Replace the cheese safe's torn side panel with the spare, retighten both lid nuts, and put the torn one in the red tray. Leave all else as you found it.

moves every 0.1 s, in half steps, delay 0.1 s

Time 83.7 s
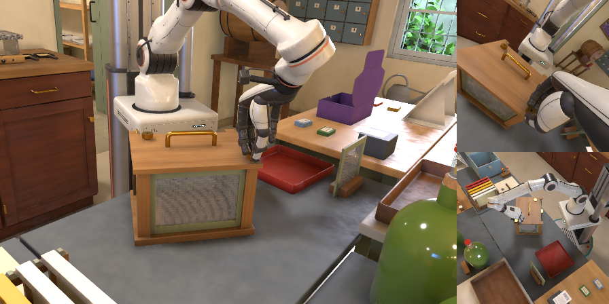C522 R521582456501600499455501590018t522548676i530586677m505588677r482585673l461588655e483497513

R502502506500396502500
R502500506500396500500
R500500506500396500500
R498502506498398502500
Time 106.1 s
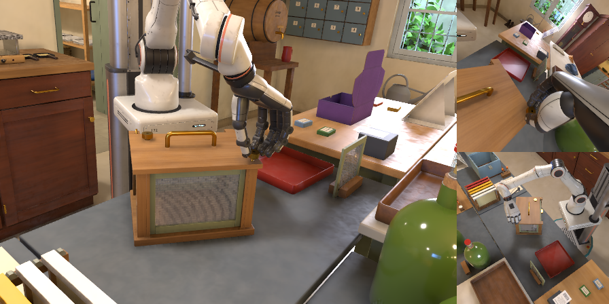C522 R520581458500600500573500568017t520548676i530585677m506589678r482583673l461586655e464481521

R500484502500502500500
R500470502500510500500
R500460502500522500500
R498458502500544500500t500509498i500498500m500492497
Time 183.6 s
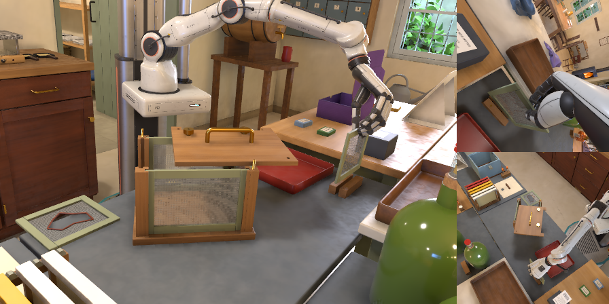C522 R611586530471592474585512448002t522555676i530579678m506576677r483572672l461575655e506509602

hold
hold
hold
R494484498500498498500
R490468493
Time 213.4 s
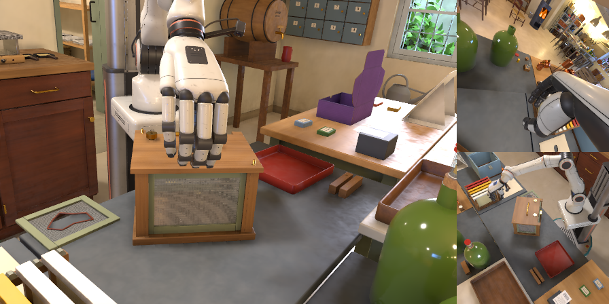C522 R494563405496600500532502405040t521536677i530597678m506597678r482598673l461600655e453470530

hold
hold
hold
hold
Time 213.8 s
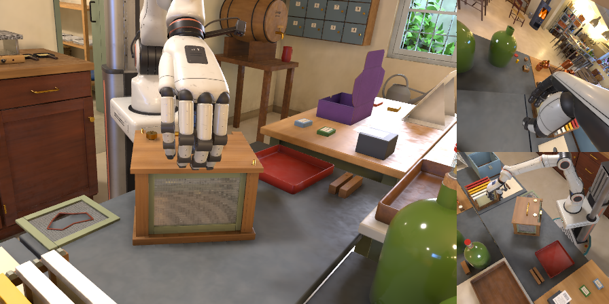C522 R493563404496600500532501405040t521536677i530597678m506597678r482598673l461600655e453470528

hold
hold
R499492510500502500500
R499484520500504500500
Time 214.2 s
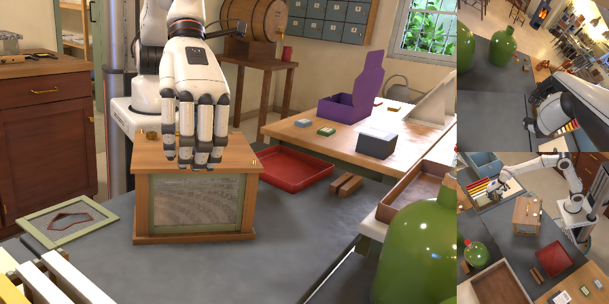C522 R494563404496600500532501405040t521536677i530597678m506597678r482598673l461600655e453470528

R500476538500508500500
R501474556500514500500
R503476576500518500500
R504482590500522500500
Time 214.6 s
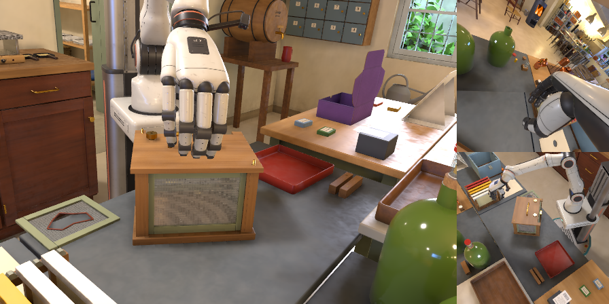C522 R494559411497600500525501403040t521536677i530597678m506597678r482598673l461600655e452467536

R504490596500524500500
R502496600502526502500
R502500600502526502500
R504502600502526500500
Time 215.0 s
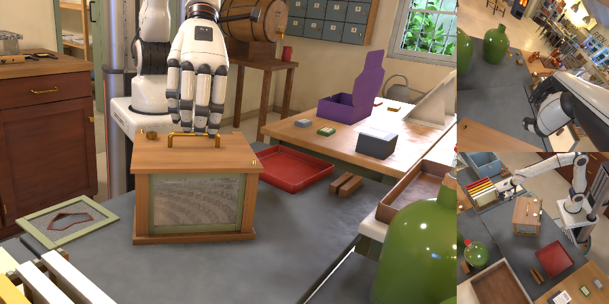C522 R495557431498600499507499400040t521536677i530597678m506597678r482598673l461600655e448462554

R504506600504526500500
R502510598504526500500
R502514600504526502500
R504516598504524502500
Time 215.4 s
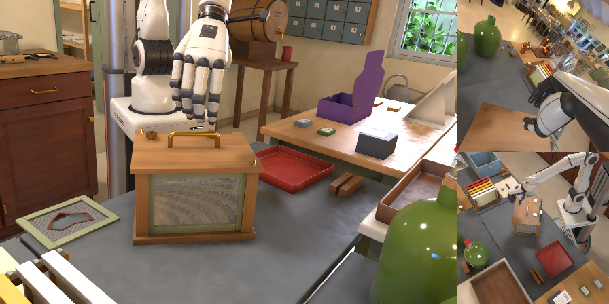C522 R495558453499600499487499401040t521536677i530597678m506597678r482598673l461600655e441461568

R504520596504524500500
R502524596504526500500
R502532594504526500500
R503538586504524500500
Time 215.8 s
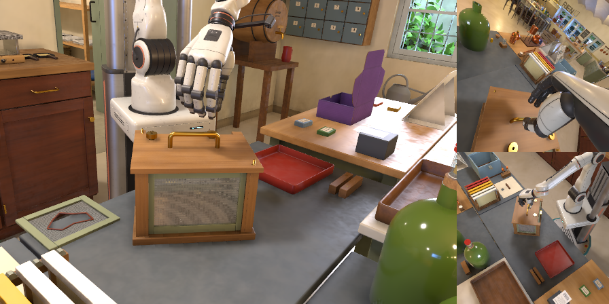C522 R496562474500600498468498405040t521536677i530597678m506597678r482598673l461600655e434462575

R501542574506520500500
R500540558506514500500
R502534538504510500500
R501524520
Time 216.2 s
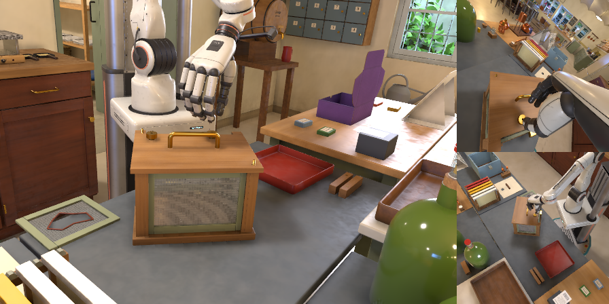C522 R496571490500600498454499411040t521536677i530597678m506597678r482598673l461600655e431462575

R500512508504502500500
hold
R498500500
hold
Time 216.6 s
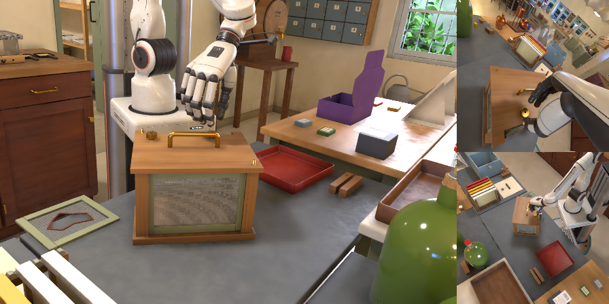C522 R497574492500600499452500412040t521536677i530597678m506597678r482598673l461600655e432462573

hold
R500506498
R500514494
R500526492
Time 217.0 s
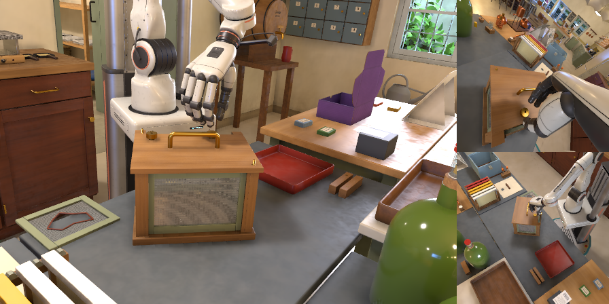C522 R497574492500600500452500412040t521536677i530597678m506597678r482598673l461600655e432462573

R501532490
R498530492
R498522498
R498514500
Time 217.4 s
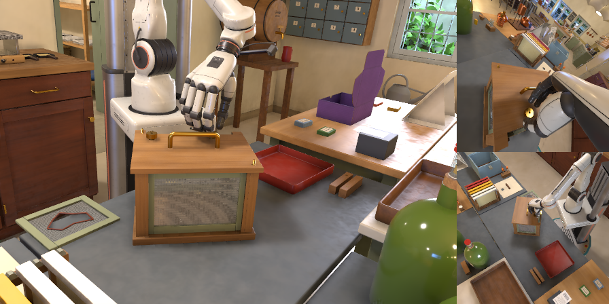C522 R497581490500600500452500412040t521536677i530597678m506597678r482598673l461600655e437461570

R498510500
hold
hold
hold
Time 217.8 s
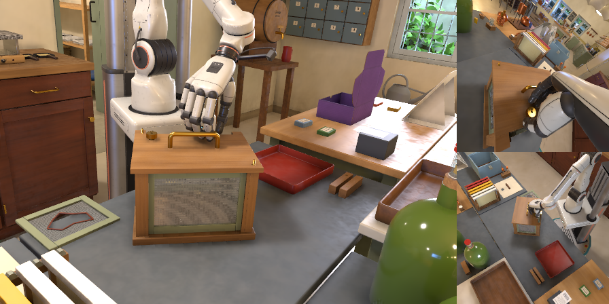C522 R497583490500600500452500412040t521536677i530597678m506597678r482598673l461600655e438461569

Rt500507500i500495500m500494500r500494500l500495500
Rt500513500i500490500m500488500r500488500l500489500
Ri500489500m500489500r500489500l500489500
Rt501503499i500499500m500500499r500496500l500495500
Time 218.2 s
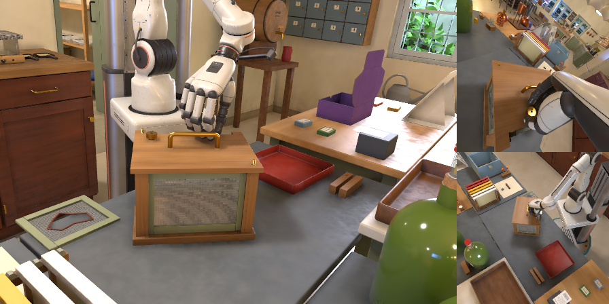C522 R497583490500600500452500412024t521544677i530590678m506589678r482589673l461593655e438461569

Rt501508497i500498499m500499498r500498500l500497500
Rt501515495i499495498m500497498
Rt501516495i499492497m500494498
Rt500511497i499494498
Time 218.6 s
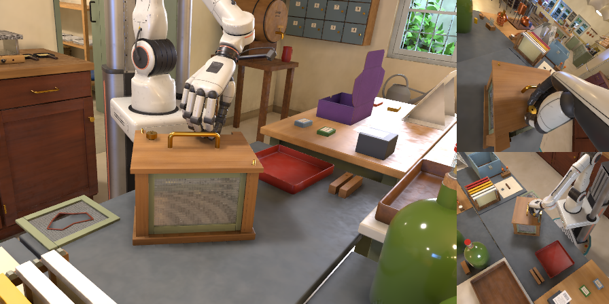C522 R497583490500600500452500412019t522549675i530588678m505590678r482586673l461588655e438461569

Rt500507498r500499500
Ri500495499m501494498
Rt499507498
hold
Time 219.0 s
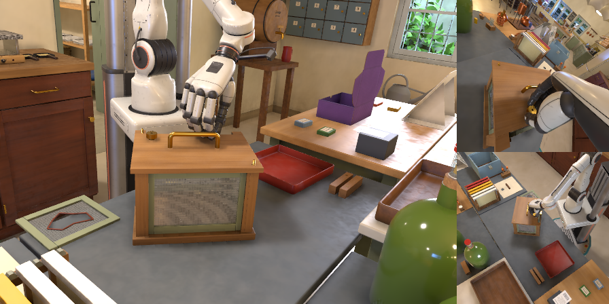C522 R497583490500600500452500412019t522548675i530588677m505589678r482585673l461588655e438461569

hold
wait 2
R498500498
hold
hold
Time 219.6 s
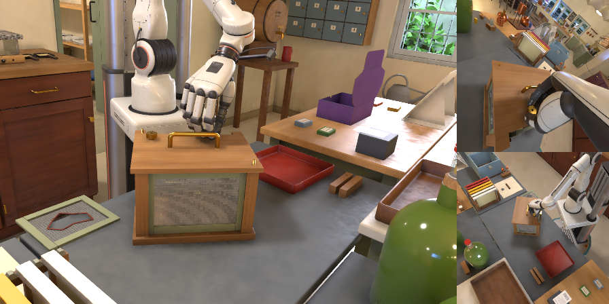C522 R497583490500600500452500412019t522548676i530587677m506589678r482585673l461588655e438461569

hold
R498490500
R498476500500496500500
R500462500500484500500
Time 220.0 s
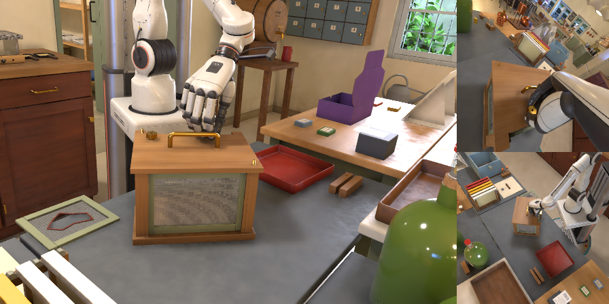C522 R497583490500600500452500412019t521548676i530587677m506589678r482585673l461588655e438461570

R502454498500470500500
R505456490500454500500t499510497l500499500
R509462485500440498500t500512497i500494498m500494498
R513476477500434498500t500513496i500493498m500493498
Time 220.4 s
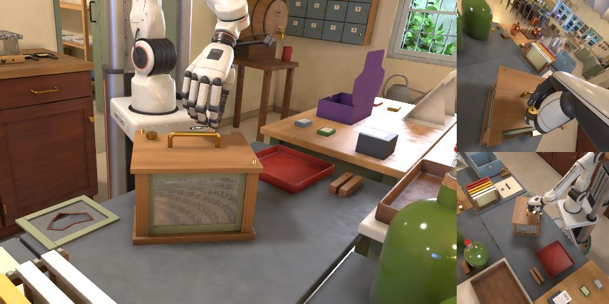C522 R497574489500600500473500404019t521548676i530587677m506589678r482585673l461588655e429463577

R516488473500434498500t500514496
R518494471500442498500m501492497r500499500
R516494473498452496500t500514496i499493498
R513496477498458496500
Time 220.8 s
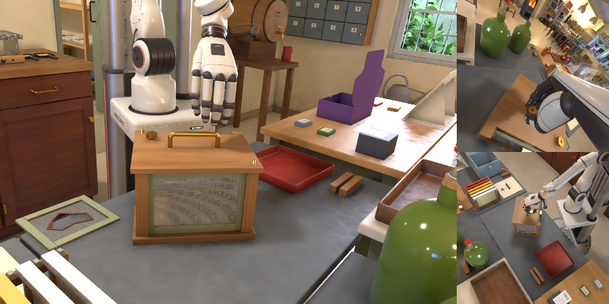C522 R501571484499600501520501402018t521549676i530586677m505589678r482584673l461587655e427464584

R511498479498462496500
R511500481498466496500
R511498481498468496500
R511498483500470498500
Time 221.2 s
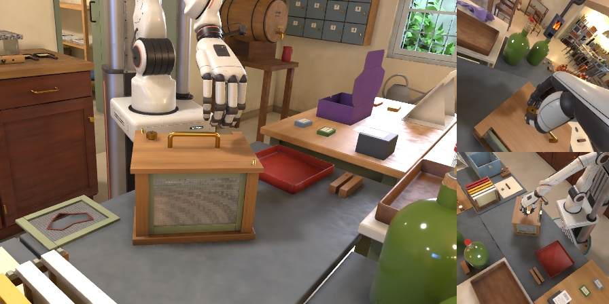C522 R504571480499600500548501412018t521548676i530586677m506589678r482584673l461587655e431463583

R511500483500472498500
R511500483500470496500
R511498483500466496500
R513498479500462498500
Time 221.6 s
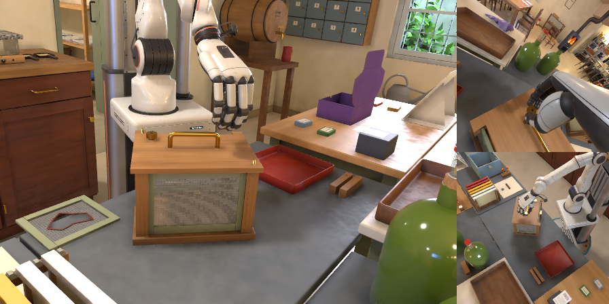C522 R506571476499600500567501426018t521548676i530586677m506589678r482584673l461587655e436462578

R515498477500458498500
R518500473500452496500
R520500471500444496500
R522500467502438498500
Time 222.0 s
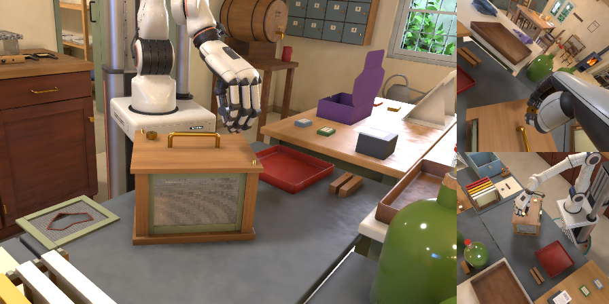C522 R510570471499600499588500452018t521548676i530586677m506589678r482584673l461587655e442461567

R526500464502430498500
R527500460502424498500
R529500460502422498500
R529502460502420498500
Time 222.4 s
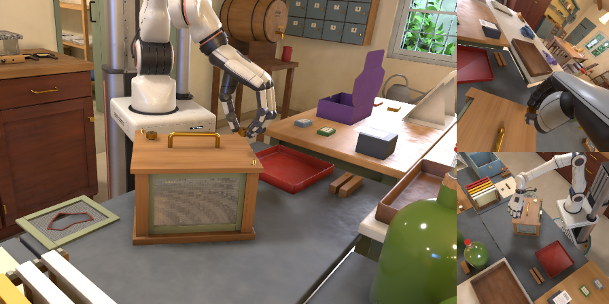C522 R515570463499600499600501502018t521548676i530586677m506589678r482584673l461587655e450464546

R529502460502420498500
R526504462502422498500
R524508467502426500500
R517514477502438502500
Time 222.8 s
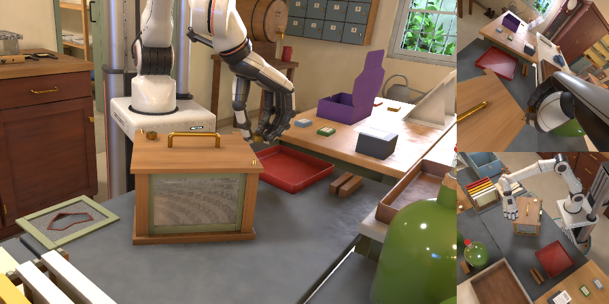C522 R521570454501600499581500559018t521548676i530586677m506589678r482584673l461587655e460475522

R513516487502454502500
R506516492502472502500
R502512498502488502500
R498506502
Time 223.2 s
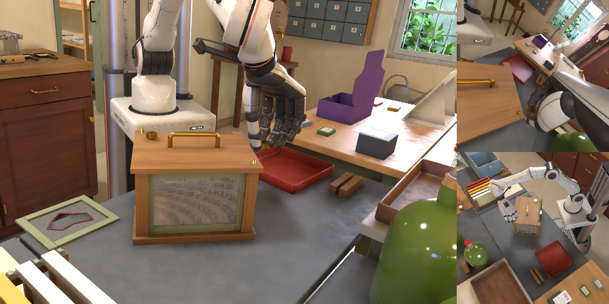C522 R524573450501600500554500584018t521548676i530586677m506589678r482584673l461587655e468486510

hold
R498500502
R498500502500500500500
hold
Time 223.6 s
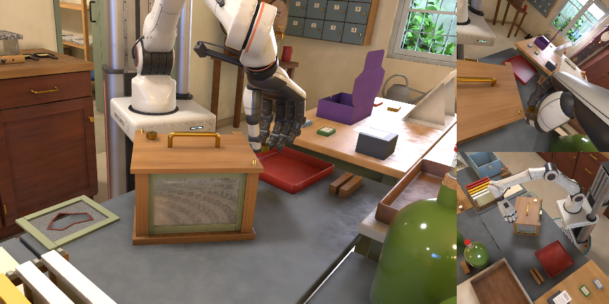C522 R524574450500600500553500585018t521548676i530586677m506589678r482584673l461587655e468487509

R492504504
R486510507
R479518511
R477520513
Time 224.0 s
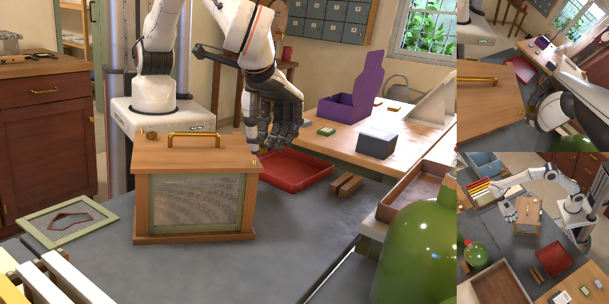C522 R523576451500600500553500585018t521548676i530586677m506589678r482584673l461587655e468486510

R483516509
R492510505
R496508502t500511497i500494498
R496506502t500508498i500496499
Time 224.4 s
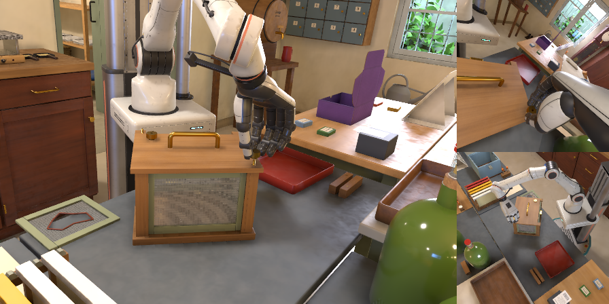C522 R520579452500600500553500585018t521548676i530586677m506589678r482584673l461587655e466485511

R496504500m500493497
hold
R500500498
R502500500
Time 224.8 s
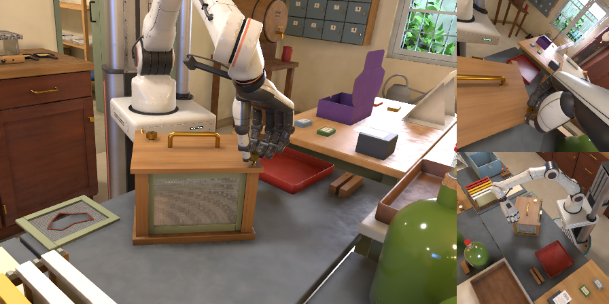C522 R519581452500600500553500585018t521547676i530586677m506588678r482584673l461587655e466485510

R502500502t500510498
R502502504t500512497i499495499
R500502506t501514496i499494498m500493497
R498502506t501516495
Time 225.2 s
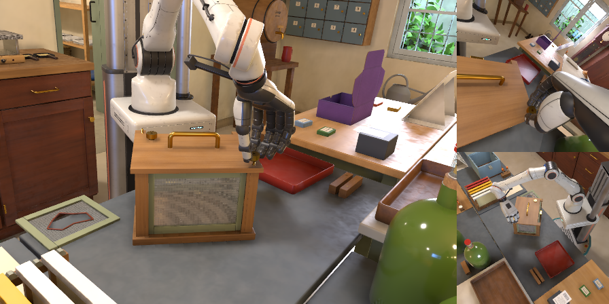C522 R520581452500600500553500585018t521547676i530586677m505588677r482584673l461587655e466486510

R498506504i500494498m501492498r500499500l500499500
R498508500
hold
R498508502
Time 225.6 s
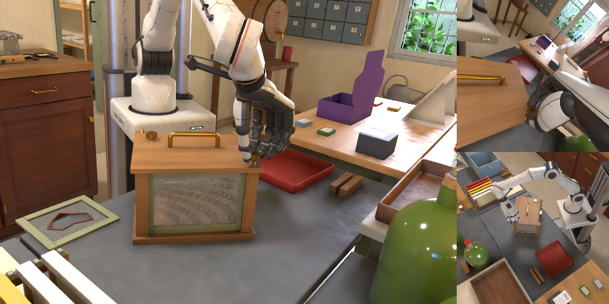C522 R520581452500600500553500585017t521548676i530585677m506588678r482583673l461586655e466485510

hold
hold
R496502504
R494498504
R494498502
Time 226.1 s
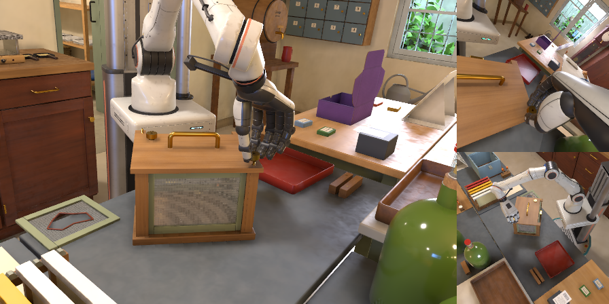C522 R520581452500600500553500585017t521548676i530585677m506588678r482583673l461586655e466485510

R496498500
R498500498t500512497i499495499
R500500498t499509498i499496499m500493497
R502500498t499510498m500492497
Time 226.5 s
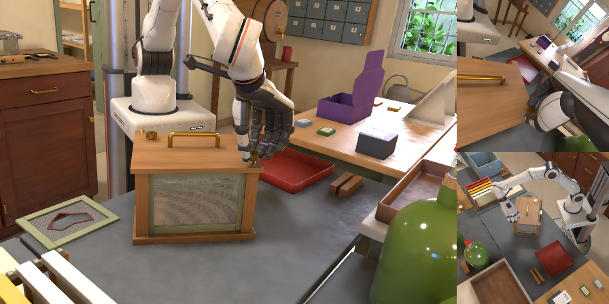C522 R519581452500600500553500585018t521548676i530586677m506588678r482583673l461586655e466486510

Rt500513496i500494498
R502500502t500515495
R504502504t500516495i500494498m501492497
R502502506
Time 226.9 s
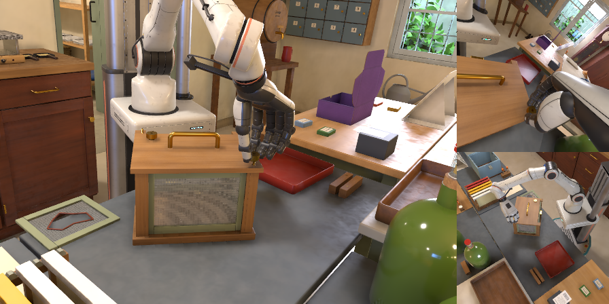C522 R520581452500600500553500585018t521548676i530585677m505588678r482583673l461586655e466486510

R500502506
R498502506
R498502508
R496502506
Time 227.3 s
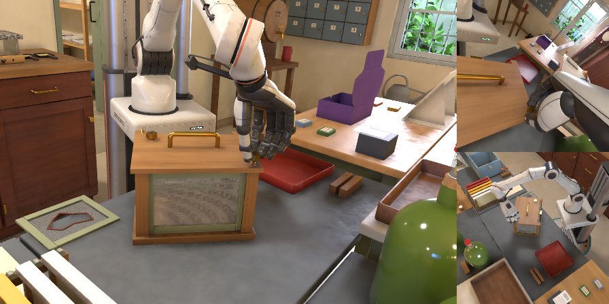C522 R520581452500600500553500585017t521548676i530585677m506588678r482583673l461586655e466485510

R496502504
R496506500
R498508498
R498508500
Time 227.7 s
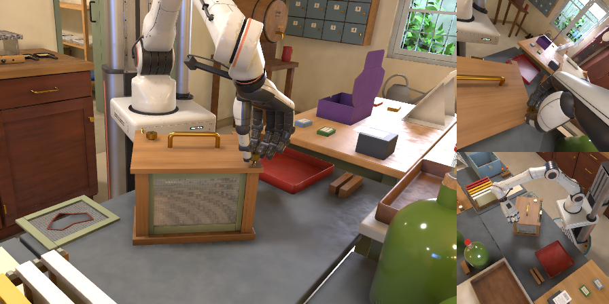C522 R520581453500600500553500585017t521548676i530585677m506588678r482583673l461586655e466485511

hold
hold
R494502502
R492496504
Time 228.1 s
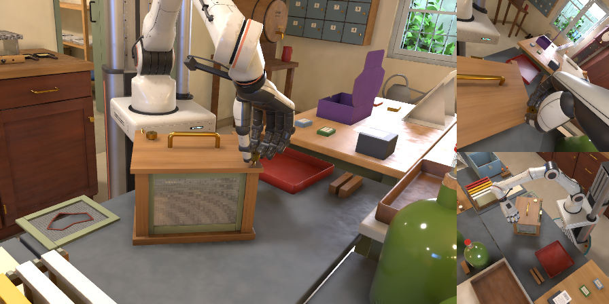C522 R520581453500600500553500585017t521548676i530585677m506588678r482583673l461586655e466486510

R492498500
R494498498
R498498496t499509497i499497499m500493497
R502500496
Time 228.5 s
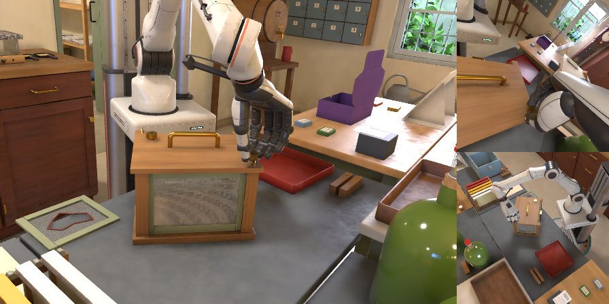C522 R519581452500600500553500585017t521548676i530585677m506588678r482583673l461586655e466485510

R506500498
R506500500
R506500502
R504500504t500512497i500496499
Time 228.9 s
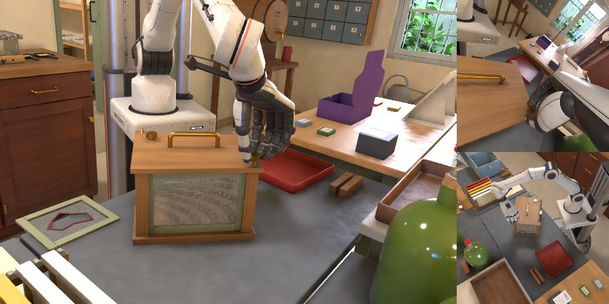C522 R520581452500600500553500585018t521547676i530585677m505588677r482583673l461586655e467486510

R502500508t500514497i500495499m501493498
R499500510t500515496
R497502510t500516495i500494498m501492497
R496502508
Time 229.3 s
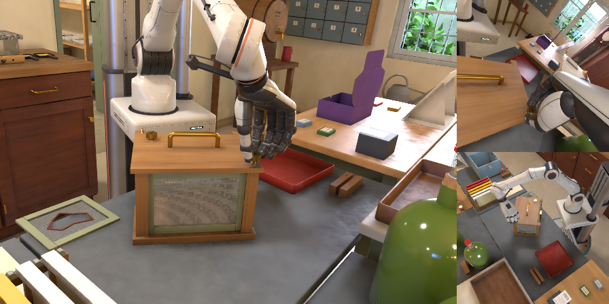C522 R520581452500600500553500585018t521548676i530585677m505588678r482583673l461586655e467486510

R494502506t500512497i500495499
R492498502t500509497i499497499m500492497
R494502498
R498504496t500511497
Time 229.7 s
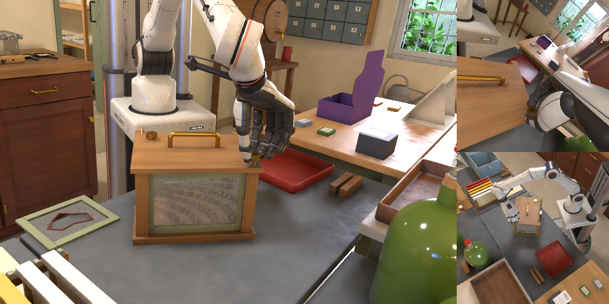C522 R520581453500600500553500585018t521548676i530585677m505588678r482583673l461586655e466485511

R498504496t500513497i500495499m501492497
Rt500514496i500494498
Rt500515496i500493498m501491497
Rm501490496
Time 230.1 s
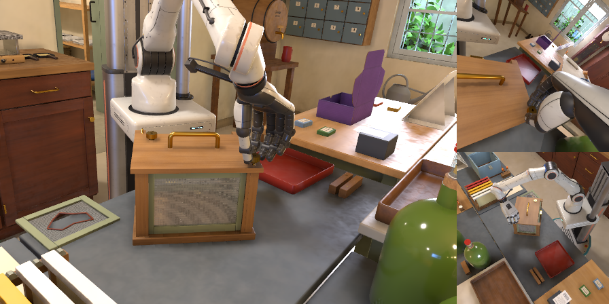C522 R520582453500600500553500585017t521548676i530586677m505589678r482583673l461586655e467486510

R496500500500506500500
R500502500500542500500
R504506498500582502500
R502502498498602502500
